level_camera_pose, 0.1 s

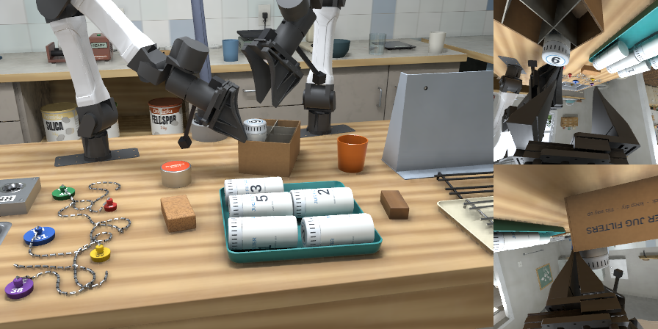R -16 342 996, 87 45 -21, 23 1 97, 2. L 44 255 991, -56 75 -36, 44 -10 -89, 66. Camera 426, 0 38 93, 100 1 0
R496585499587545479523501597002 L511564498444575464544490411066

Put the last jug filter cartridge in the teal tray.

R496585499587545479523501597000 L510569505438568461549494413066
